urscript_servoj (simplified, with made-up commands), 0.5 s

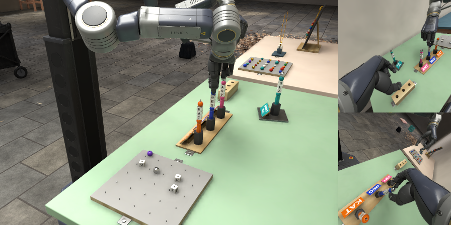R joints 12 59 -61 50 85 -85 -84, 522 -20 147, 0 0 -100, -37 93 0, 21, tips 15 29 124, 24 65 126, 7 65 125, -10 40 66, -22 40 59. L joints 68 24 -35 95 62 -92 -30, 451 302 204, 1 -41 -91, -93 33 -15, 18, tips 15 -23 124, 15 -71 126, 6 -43 74, -10 -40 66, -21 -39 59. Torso joints 704. Base. Camera 824 -792 487, -45 76 -47, 86 51 0
right: servoj([0.2165, 1.0235, -1.0627, 0.8675, 1.4844, -1.4753, -1.4737])
right: rq_move(200)
right: set_thumb([0.015, 0.029, 0.124])
right: set_index([0.024, 0.065, 0.126])
right: set_middle([0.007, 0.065, 0.125])
right: set_ring([-0.010, 0.040, 0.066])
right: set_little([-0.022, 0.040, 0.059])
left: servoj([1.1793, 0.4180, -0.6143, 1.6552, 1.0806, -1.6031, -0.5309])
left: rq_move(206)
left: set_thumb([0.015, -0.023, 0.124])
left: set_index([0.015, -0.071, 0.126])
left: set_middle([0.006, -0.043, 0.074])
left: set_ring([-0.010, -0.040, 0.066])
left: set_little([-0.021, -0.039, 0.059])
set_torso([0.704])
set_base([0.000, 0.000, 0.0000])

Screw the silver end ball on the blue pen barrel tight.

right: servoj([0.1433, 1.0723, -1.0552, 0.7471, 1.5149, -1.5586, -1.6505])
right: set_ring([-0.010, 0.040, 0.065])
right: set_little([-0.021, 0.040, 0.059])
left: servoj([1.1797, 0.4182, -0.6140, 1.6545, 1.0815, -1.6036, -0.5313])
left: rq_move(207)
left: set_index([0.015, -0.070, 0.125])
left: set_little([-0.021, -0.039, 0.060])
set_base([0.000, 0.000, 0.0001])
